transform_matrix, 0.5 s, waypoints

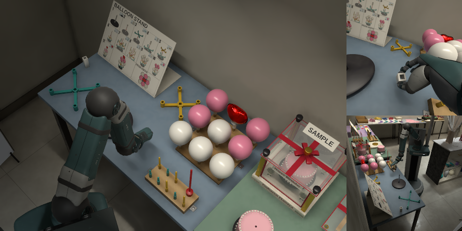R 406 -315 82, 39 11 -91, 27 -96 0, 4, tips 12 34 123, 26 60 125, 6 44 64. Base. Camera -534 -112 1597, 54 -20 -82, -34 -94 1
matrix: 0.882 0.266 0.389 0.406 0.242 -0.964 0.110 -0.315 0.404 -0.003 -0.915 0.082; gripper: 0.004; thumb: 0.012 0.034 0.123; index: 0.026 0.060 0.125; middle: 0.006 0.044 0.064
base: 0.000 0.000 0.000

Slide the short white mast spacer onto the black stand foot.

matrix: 0.821 0.434 0.371 0.495 0.395 -0.901 0.180 -0.274 0.413 -0.001 -0.911 0.152; gripper: 0.000; thumb: 0.022 0.058 0.113; index: 0.020 0.038 0.116; middle: 0.006 0.045 0.063
